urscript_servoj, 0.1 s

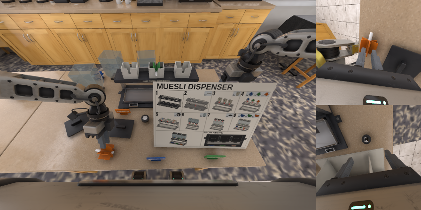R joints 109 57 -125 95 -80 71 32, 460 -330 931, 0 0 -100, 2 -100 0, 92. L joints 91 50 -124 120 -79 76 147, 238 217 849, -50 5 -87, 86 -9 -50, 18. Torso joints 428. Base. Head 0 54. Camera 113 0 1291, 58 0 -81, 0 -100 0
servoj([1.9095, 0.9947, -2.1774, 1.6517, -1.4029, 1.2415, 0.5518]) # right
rq_move(42) # right
servoj([1.5811, 0.8810, -2.1564, 2.0915, -1.3822, 1.3221, 2.5634]) # left
rq_move(213) # left
set_torso([0.428])
set_base([0.000, 0.000, 0.0000])
set_head([0.0000, 0.9495])

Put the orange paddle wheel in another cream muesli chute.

servoj([1.5581, 0.8775, -2.1859, 2.0955, -1.4176, 1.2820, 2.5721]) # left
set_base([0.000, 0.000, -0.0001])
